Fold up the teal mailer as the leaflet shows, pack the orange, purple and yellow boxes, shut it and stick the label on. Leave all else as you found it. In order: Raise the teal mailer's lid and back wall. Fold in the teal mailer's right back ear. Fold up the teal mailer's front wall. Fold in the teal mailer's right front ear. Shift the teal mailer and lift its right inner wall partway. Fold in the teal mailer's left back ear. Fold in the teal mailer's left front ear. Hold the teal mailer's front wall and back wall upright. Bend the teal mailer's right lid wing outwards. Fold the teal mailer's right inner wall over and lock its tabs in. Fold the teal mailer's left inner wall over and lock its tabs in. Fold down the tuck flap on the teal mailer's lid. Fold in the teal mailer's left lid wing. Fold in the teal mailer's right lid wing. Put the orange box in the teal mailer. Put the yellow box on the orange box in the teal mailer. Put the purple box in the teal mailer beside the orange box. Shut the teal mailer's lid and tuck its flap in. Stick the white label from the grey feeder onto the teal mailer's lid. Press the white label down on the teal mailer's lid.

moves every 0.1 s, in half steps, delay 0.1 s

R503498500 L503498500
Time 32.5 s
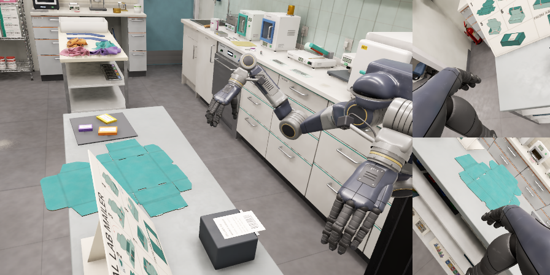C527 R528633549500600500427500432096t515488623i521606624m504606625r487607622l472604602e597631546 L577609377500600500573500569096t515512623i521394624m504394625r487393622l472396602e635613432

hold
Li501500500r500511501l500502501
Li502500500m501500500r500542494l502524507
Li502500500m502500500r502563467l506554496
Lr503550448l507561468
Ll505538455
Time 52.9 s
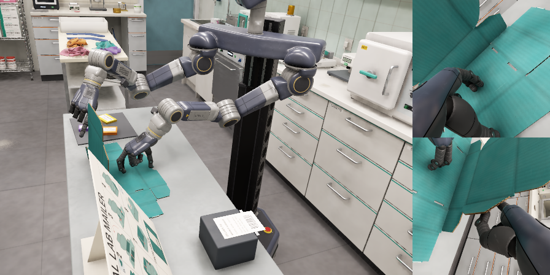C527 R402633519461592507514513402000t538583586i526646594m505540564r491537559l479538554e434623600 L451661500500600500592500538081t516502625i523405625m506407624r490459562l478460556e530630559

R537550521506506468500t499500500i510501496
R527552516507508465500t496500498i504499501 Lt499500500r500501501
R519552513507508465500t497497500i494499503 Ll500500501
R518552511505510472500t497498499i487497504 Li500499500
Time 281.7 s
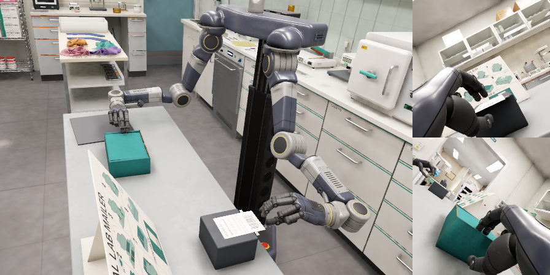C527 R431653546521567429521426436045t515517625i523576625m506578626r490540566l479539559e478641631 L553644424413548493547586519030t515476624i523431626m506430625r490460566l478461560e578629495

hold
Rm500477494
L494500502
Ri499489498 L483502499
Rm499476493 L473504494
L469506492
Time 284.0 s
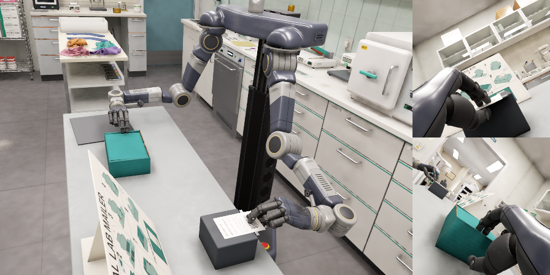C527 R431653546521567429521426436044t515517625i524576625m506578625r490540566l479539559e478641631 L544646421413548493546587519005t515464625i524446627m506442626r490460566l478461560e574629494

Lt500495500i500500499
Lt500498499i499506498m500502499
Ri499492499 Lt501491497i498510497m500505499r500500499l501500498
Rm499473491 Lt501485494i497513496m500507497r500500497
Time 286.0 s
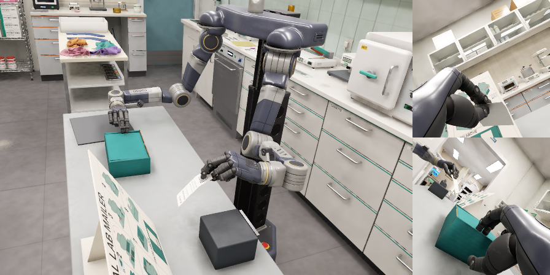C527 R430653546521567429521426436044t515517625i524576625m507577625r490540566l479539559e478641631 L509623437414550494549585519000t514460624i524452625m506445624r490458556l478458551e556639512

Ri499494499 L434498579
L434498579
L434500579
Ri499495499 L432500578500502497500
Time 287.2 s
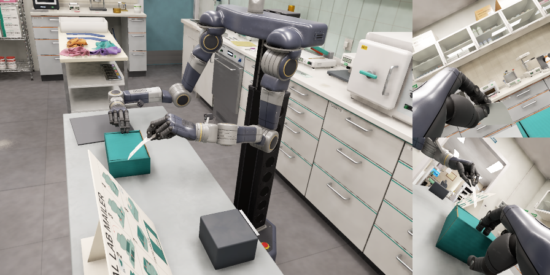C527 R431653546521567429521426437044t515517625i523576626m505577625r490540566l479539559e478641631 L466622488416554497552583519000t515460624i524452625m506445624r490457556l478458551e568648545

L434500579
L435500578502500499500
L434500576
Ri500496499 L432498578499502498500
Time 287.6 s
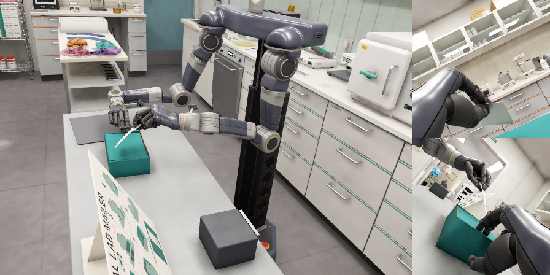C527 R431653546521567429521426437044t515517625i523576626m505577625r490540566l479539559e478641631 L451622505416554498553583520000t515460624i524452625m506445624r490457556l478458551e569648545

L432500578500502497500
L442500567
L468500539
Rm500472489 L491500511
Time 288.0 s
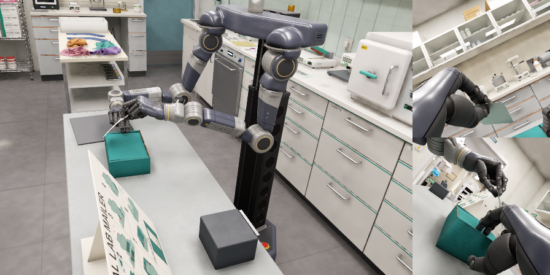C527 R431653546521567429522426437044t515517625i524576625m505578625r490540566l479539559e478641631 L438622521417555499554582519000t515460624i524452625m506445624r490457556l478458551e563648544

hold
hold
Lt505484494m499506497
hold
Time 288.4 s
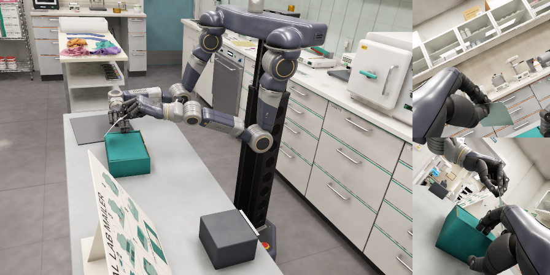C527 R430653546521567429521426437044t515517625i524576625m507578625r490540566l479539559e478641631 L438622521417555498554582519000t515460624i524452625m506445624r490457556l478458551e562648544

L500504500
hold
Rm499472490
hold
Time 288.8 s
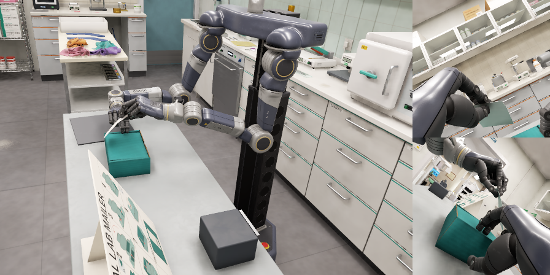C527 R430653546521567429521426436044t515517625i524576625m507578625r490540566l479539559e478641631 L438622521417555498554582519000t515460624i524452625m505446624r490457556l478458551e563648544

Ri500496500
hold
hold
Le496498511
Le493498519
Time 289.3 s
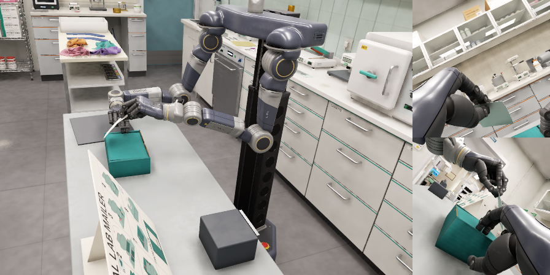C527 R430653546521567429521426436045t515517625i524576625m507578625r490540566l479539559e478641631 L438622521417555498554582519000t515460624i524452625m505446624r490457556l478458551e563648544

Ri499495500 Le493498519
Le493498519
Le492498521
Le493498522
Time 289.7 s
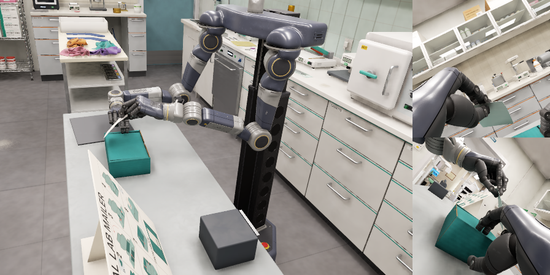C527 R430653546521567429521426436045t515517625i524576626m507578625r490540566l479539559e478641631 L438622521417555498554582519000t515460624i524452625m505446624r490457556l478458551e561647548

Le491498524
Ri499496499m498472490 Le488496526
Le488494529
Le487492530
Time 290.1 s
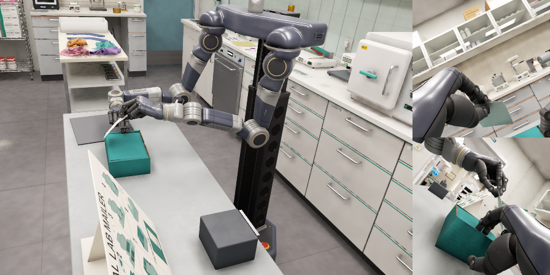C527 R430653546521567429521426436045t515517625i524576626m507578625r490540566l479539559e478641631 L438622521417555499554582519000t515460624i524452625m505446624r490457556l478458551e559647553

Le483492536
Le480490538
Le477486544
L497500500t504483493e474480549
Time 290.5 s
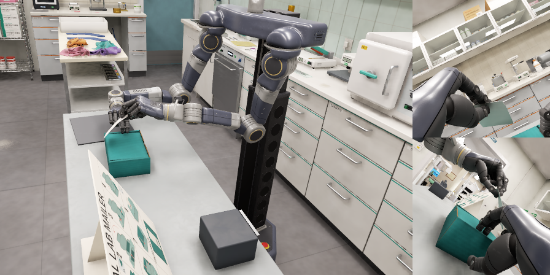C527 R431653546521567429521426437045t515517625i523576625m506578625r490540566l479539559e478641631 L438622521417555498554582519000t515460624i524452625m505446624r490457556l478458551e556645561

Ri499495500 Le469474553
Le465470557
Le461464558
Ri500495499 Le455456558
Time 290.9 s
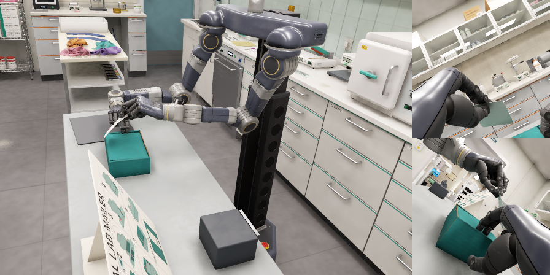C527 R431653546521567429521426437045t515517625i523576626m506578625r490540566l479539559e478641631 L438622521417555498554582519000t515460624i524452625m505446624r490457556l478458551e550640572

Le452448558
Le451444551
Rm500472491 Le468462530
hold
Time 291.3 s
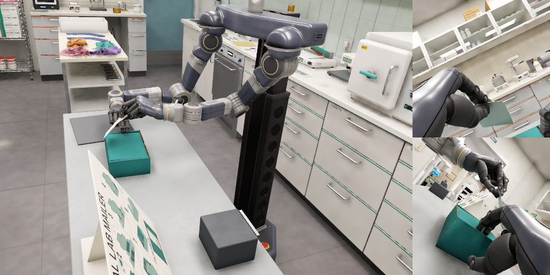C527 R431653546521567429521426437045t515517625i523576625m506578625r490540566l479539559e478641631 L438622521417555498554582519000t515460624i524452625m505446624r490457556l478458551e540629584

hold
L500500500
hold
L500502503501498502500
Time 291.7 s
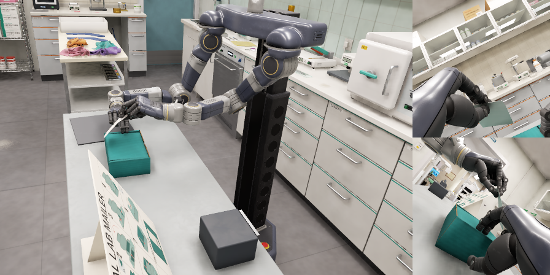C527 R430653546521567429521426436045t515517625i524577625m507578625r490540566l479539559e478641631 L438622521417555498554582519000t515460624i524452625m505446624r490457556l478458551e538627585

Rm498472490 L502514506511490504500
L507526508519482507500
L506530510522478507500
L505532509521478506500e526488530
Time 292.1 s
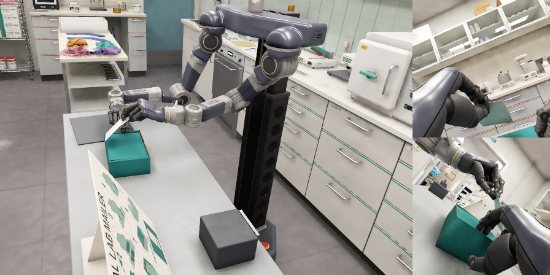C527 R430653546521567429521426437045t515517625i524577625m507578625r490540566l479539559e478641631 L439626522415552496548581532000t515460624i524452625m505446624r490457556l478458551e542627589

L505534506517484504500e521494518
L505534503510490502500e521504506
L508530503e521508500
Ri500494500 L511526506502498499500e518508500
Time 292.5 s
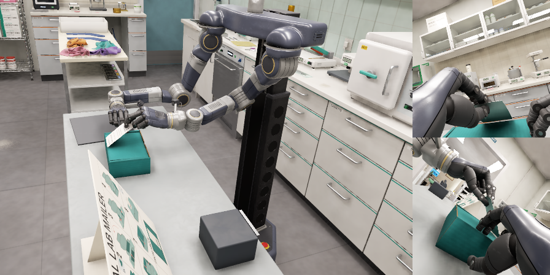C527 R430653546521567429521426437045t515517625i524577625m506578625r490540566l479539559e478641631 L441633523414550492542579545000t515460624i524451625m505446624r490457556l478458551e547626593

L511526504502500496500e514506501
L508528503502500493500e507502502
L505528503503500492500e504498505
L504528505505500490500e500494506
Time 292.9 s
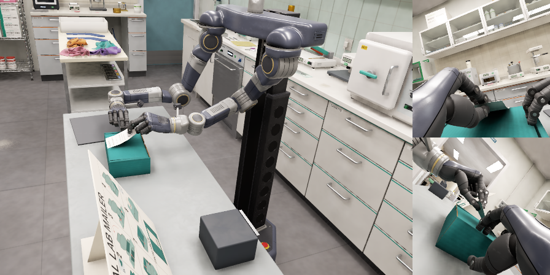C527 R430653546521567429521426437045t515517625i524576626m506578625r490540566l479539559e478641631 L443639524416553493544576547000t515460624i524451625m505446624r490457556l478458551e550627593

L504530502504500489500e494492505
L503526500504500489500
L500516500
Ri500494499
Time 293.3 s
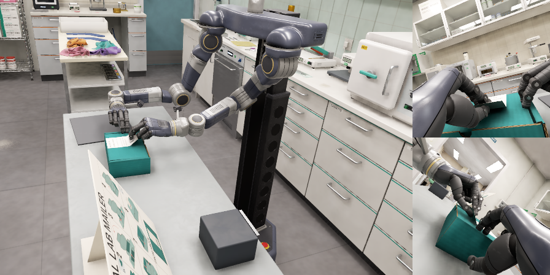C527 R430653546521567429521426437045t515517625i524576626m507578625r490540566l479539559e478641631 L444645524420560494550572549000t515460624i524451625m505446624r490457556l478458551e550626594

Rm499471490
Ri499494499
Ri499494499
hold
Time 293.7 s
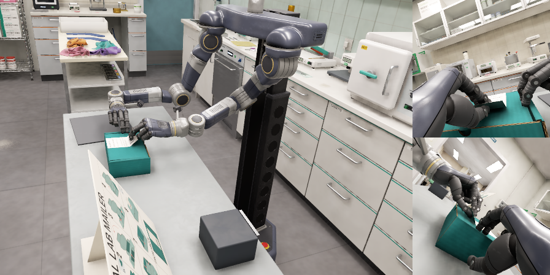C527 R430653546521567429521426437045t515517625i524576626m507578625r490540566l479539559e478641631 L444645524420560494550572549000t515460624i524451625m505446624r490457556l478458551e549626594

L502498499
hold
Ri499494499
hold
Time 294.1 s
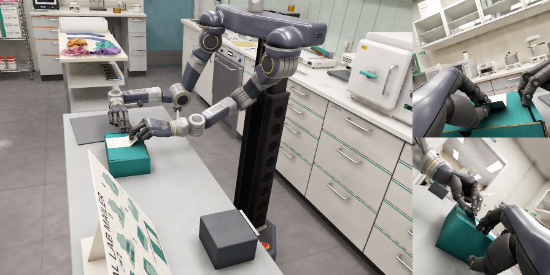C527 R430653546521567429521426437045t515517625i524576625m507578625r490540566l479539559e478641631 L444645524420560494550572549000t515460624i524451625m505446624r490457556l478458551e549625594

hold
L499494498500500503500
Rm498471489 L497486497497500505500
L495480497497500508500
L495480497497500508500
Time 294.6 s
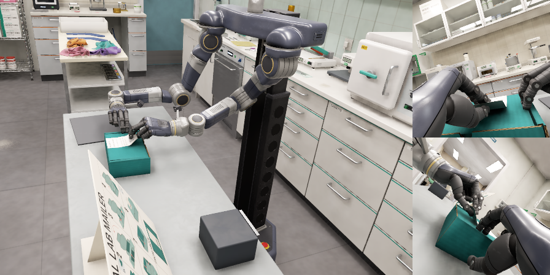C527 R430653546521567429521426436045t515517625i524576625m507578625r490540566l479539559e478641631 L444643524419558494548573548000t515460624i524451625m505446624r490457556l478458551e550626594

L492480497497500508500
L490478495498500510500
L488476495498500507500
L486476496498500504500
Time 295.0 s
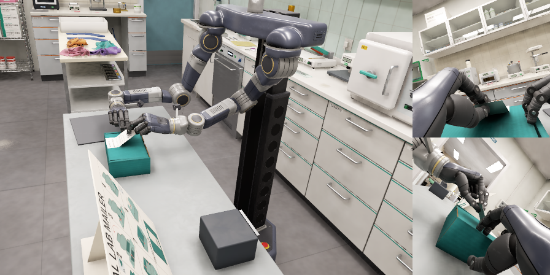C527 R431653546521567429521426437044t515517625i523576625m506578625r490540566l479539559e478641631 L442638523415552492543577546000t515459624i524451625m505446624r490457556l478458551e550628592

L485476498500500503500
Rm499472490 L485476498
L489476496
L492476497
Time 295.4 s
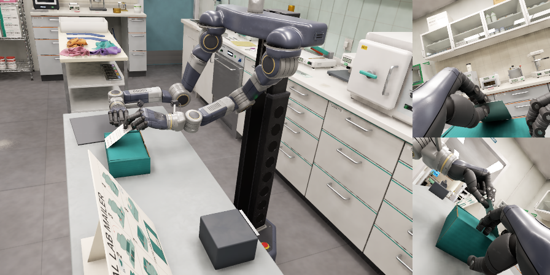C527 R431653546521567429521426437044t515517625i523576625m506578625r490540566l479539559e478641631 L440633523414550492542578546000t515459624i524451625m505446624r490457556l478458551e547626592

L492474499
Ri501495500m500472490 L493476498
L496486498
L497496500
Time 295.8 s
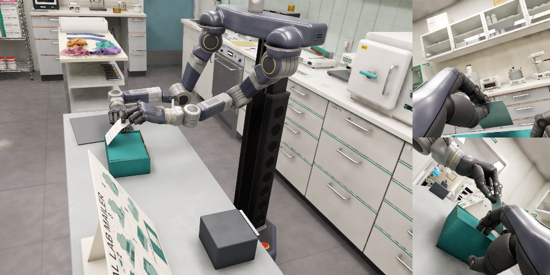C527 R431653546521567429522426437044t515517625i523576625m505578625r490540566l479539559e478641631 L438627522414550492542578546000t515459624i524451625m505446624r490457556l478458551e543624593

Lt503483493i497508497m500505497
hold
Ri500495499
hold
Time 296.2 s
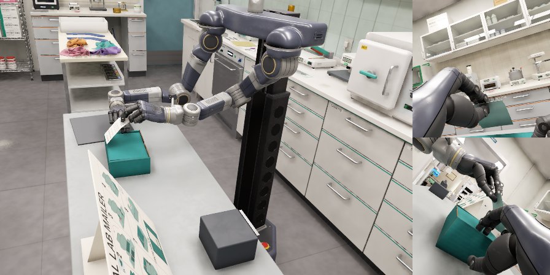C527 R431653546521567429521426437044t515517625i524576626m506578625r490540566l479539559e478641631 L438626522414550492542578546000t515459624i524451625m506446623r490457556l478458551e543623593

L497502500
hold
hold
Ri499495499
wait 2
Ri500495500m500472491 L513516502500504500500
L524528503497506500500
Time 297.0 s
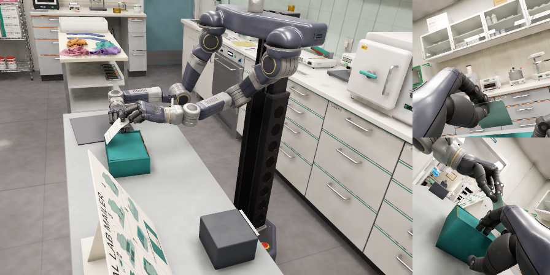C527 R431653546521567429521426437044t515517625i523576625m506578625r490540566l479539559e478641631 L438626522414550492542578546000t515459623i524451625m506446623r490457556l478458551e543623593

L521530503
L513526502500502500500
L511526504
L510526505500500497500e513504502
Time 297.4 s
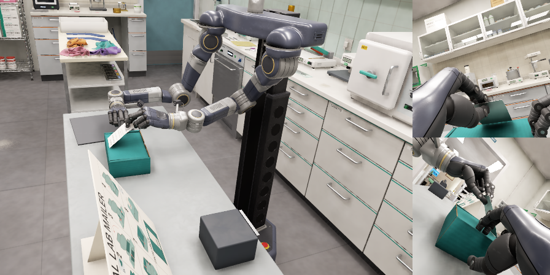C527 R430653546521567429521426436045t515517625i524577626m507578625r490540566l479539559e478641631 L442632522414550494543579544000t515459623i524451625m506446623r490457556l478458551e549628591

Ri499494499 L510526505502500496500e508498506
Rm498472490 L508526506502500493500
L505528503504500489500
L506528500504500489500
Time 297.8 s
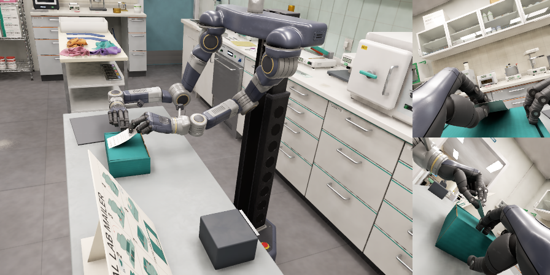C527 R430653546521567429521426436045t515517625i524576625m507578625r490540566l479539559e478641631 L444638524415553495545577545000t515459623i524451625m506446623r490457556l478458551e552629592

Ri499494499 L503528500504500489500
L501526502504500489500
L500516500
hold
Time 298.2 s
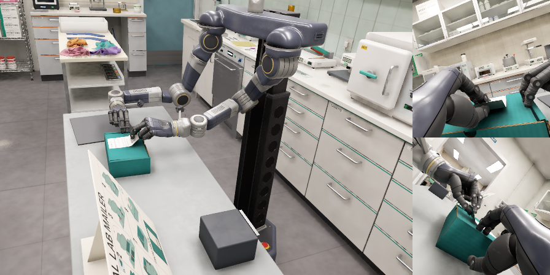C527 R431653546521567429521426437044t515517625i523576625m506578625r490540566l479539559e478641631 L446644524420560496551572547000t515459623i524451625m506446623r490457556l478458551e551627593

hold
hold
hold
L498498501t502487495i498506498m500504499
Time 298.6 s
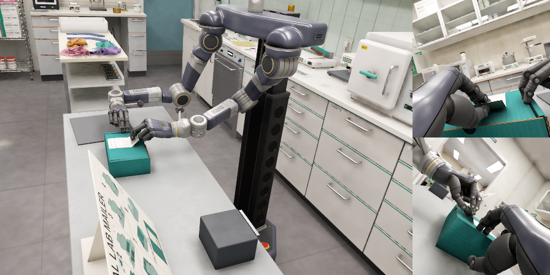C527 R431653546521567429521426437044t515517625i523576625m506578625r490540566l479539559e478641631 L446645524420560497552572547000t515459623i524451625m506446623r490457556l478458551e551627593

Lt501496498i499502499m500501499
L501498502t500501500i500499500m500499500
Ri500495500 L501498502t500502500i500497501m500498500
L501498502t500502500i501493502m500496500
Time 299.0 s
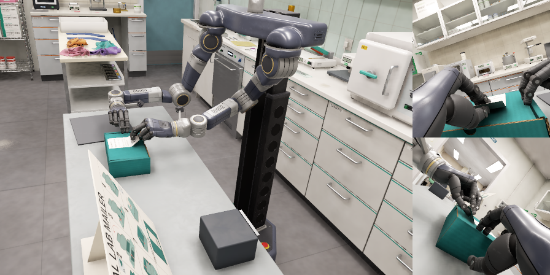C527 R431653546521567429521426437044t515517625i523576625m506578625r490540566l479539559e478641631 L446644524420560496552572547000t514461624i523451625m506445623r490457556l478458551e551627593

L501500502t501503500i501492502m500495500
Rm500472490 L504500502t501507500i500492499m500495501r500502504l501501504e497492508
L508500501t501508501m500498502r500501504l500501503e494488511
L511498501t501508501i501491500r500502507l501502506e495486512
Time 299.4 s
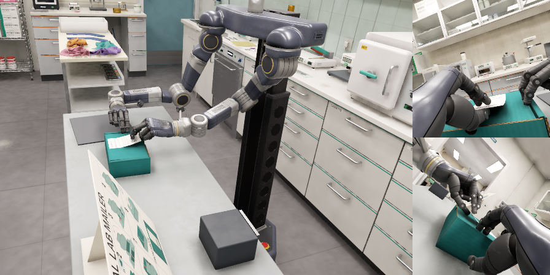C527 R431653546521567429521426437045t515517625i524576626m507578625r490540566l479539559e478641631 L446644524420560496552571547006t514463623i524446627m506440624r490458557l478459552e551626594

L513500502t500505501i500495500m500500501r500500504l500500503e495486512
L514500504t500504500i500498500r500500503l500500503e495486512
L515502502r500500502l500500502e498486513
L518502503r500500502e499486511
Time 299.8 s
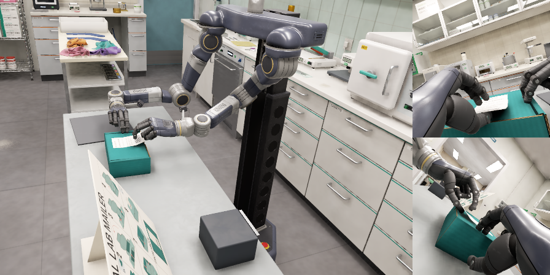C527 R430653546521567429521426436045t515517625i524576626m508578625r490540566l479539559e478641631 L449644524420560497552572547016t516470624i523439626m506439625r490459563l478460557e550623597

Ri498494499 L523502502t499503501e501486513
L524502503t498503501r500501501l501500501e501486513
L525500502r500501501e501486513
Ri499495499m497472491 L517500501e501492507
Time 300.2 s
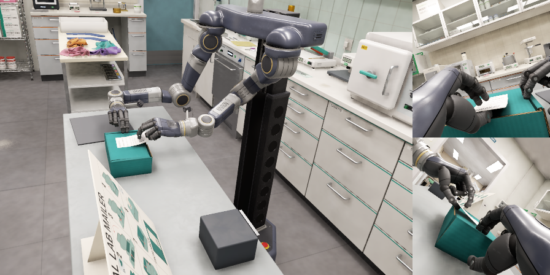C527 R430653546521567429521426437044t515517625i524576625m508577625r490540566l479539559e478641631 L453644525420560496552572547014t517467624i524439625m506439625r490459565l478460558e550620599

Lt497505502r500500501l500501501e498496501
hold
Ri500496499
hold
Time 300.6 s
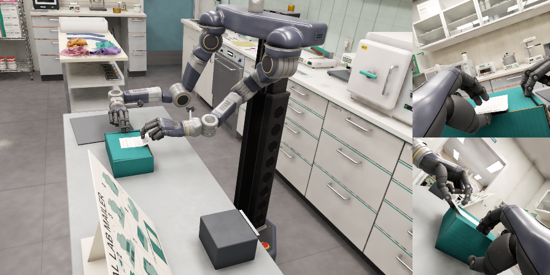C527 R431653546521567429521426437044t515517625i523575625m507577625r490540566l479539559e478641631 L456644525420560496552572547018t514472625i524439625m506439625r490460566l479461560e550619601

Rm497473491 Lt500499499
Ri500496500 Lt501495499i500505500m500505500
Lt501495499
L499502498i500506500m500506500
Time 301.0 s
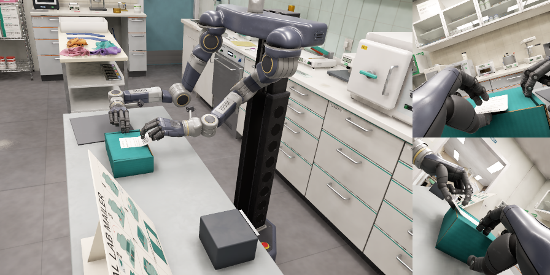C527 R431653546522567429522426437044t515517625i523575625m505577625r490540566l479539559e478641631 L456644526420560497552572547016t514471625i524440626m506440626r490460566l479461560e550619601

Ri500497500 Lt500499500i500506500m500506500
Li500506500m500505500
Ri501497500 Lt500495499i500501499m500501499r500500499l500500499
Lt501489497i499502498m500501498r500500497l500499498
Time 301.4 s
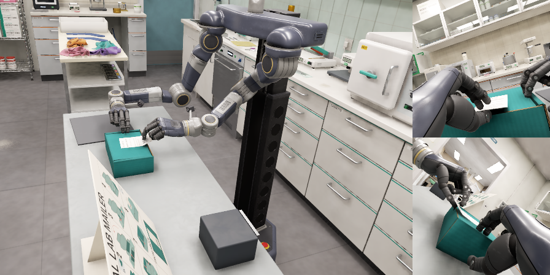C527 R431653546522567429522426437044t515517625i523576625m505577625r490540566l479539559e478641631 L456644526420560496552572547006t515468625i524447626m506448626r490460566l479461560e550619601

Rm500473492 Lt501484495i498504497m500504497l501500497
Lt500489496i499503498r500500497l501499497
Ri500497500 Lt500492497i500503499m500507496r500500497
Lt500490497i500503499m499508496r500500497l501499498
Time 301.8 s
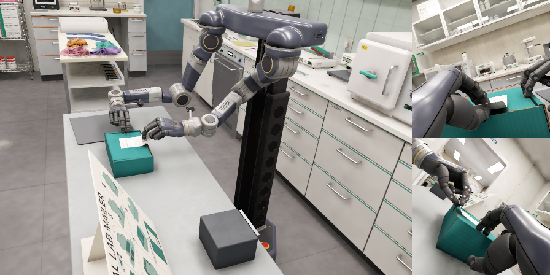C527 R431653546522567429522426437044t515517625i524576625m506578625r490540566l479539559e478641631 L456644526420560497552572547000t516462623i522450624m506447625r490460563l479461557e550619601

L499498496t501488496i499504499m499509495r500500497l500500498
L496488495500500503500r500500497l500500498e491494502
Rm500473491 L493478495500500506500m499510496l500500498e481484506
L490472495498500507500t501488496i499504499r500499497l500499498e476480505
